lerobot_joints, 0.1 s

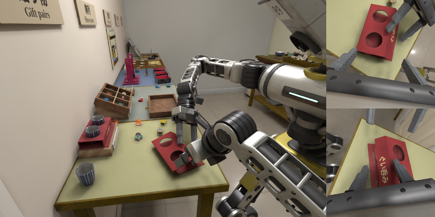R joints 91 82 -101 132 -80 39 -65, 372 -176 864, 30 64 -70, 88 10 47, 60. L joints 66 19 -61 104 -99 77 -6, 405 -75 895, 0 -62 -79, -99 -11 8, 110. Torso joints 302. Base. Camera 636 265 1248, -33 -84 -44, -92 38 -3
{"right_j1.pos": 91.2, "right_j2.pos": 82.3, "right_j3.pos": -101.4, "right_j4.pos": 131.6, "right_j5.pos": -79.9, "right_j6.pos": 39.2, "right_j7.pos": -65.4, "right_grip.pos": 55, "left_j1.pos": 66.5, "left_j2.pos": 19.5, "left_j3.pos": -61.5, "left_j4.pos": 103.9, "left_j5.pos": -99.0, "left_j6.pos": 76.7, "left_j7.pos": -6.3, "left_grip.pos": 100, "t1.pos": 301.5, "forward.pos": 0.0, "left.pos": 0.0, "turn_left.pos": 0.0}

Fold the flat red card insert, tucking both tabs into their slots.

{"right_j1.pos": 91.1, "right_j2.pos": 82.2, "right_j3.pos": -101.5, "right_j4.pos": 131.6, "right_j5.pos": -79.9, "right_j6.pos": 39.4, "right_j7.pos": -65.3, "right_grip.pos": 54, "left_j1.pos": 67.1, "left_j2.pos": 16.5, "left_j3.pos": -61.6, "left_j4.pos": 98.6, "left_j5.pos": -97.9, "left_j6.pos": 76.6, "left_j7.pos": -7.4, "left_grip.pos": 100, "t1.pos": 301.5, "forward.pos": -0.2, "left.pos": 0.0, "turn_left.pos": 0.0}
